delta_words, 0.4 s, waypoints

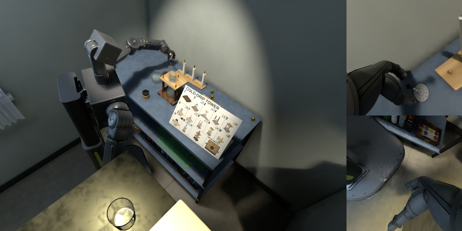R -286 1513 458, -60 78 -18, 72 62 32, 81, tips 13 -10 103, 18 89 104, 3 90 105, -11 90 102, -24 88 86. L 28 1087 1493, 0 100 1, -62 0 -78, 47, tips 13 -9 105, 20 -69 106, 5 -69 106, -8 -34 55, -18 -33 50. Base. Camera 1952, 3 78 63, 100 -4 0

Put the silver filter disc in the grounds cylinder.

R right 0t500500500r500500500 L left 1 down 8 away 1 tipaway 0 close 17t500492500i500508500m500510500r500500500l499500499 B500500500
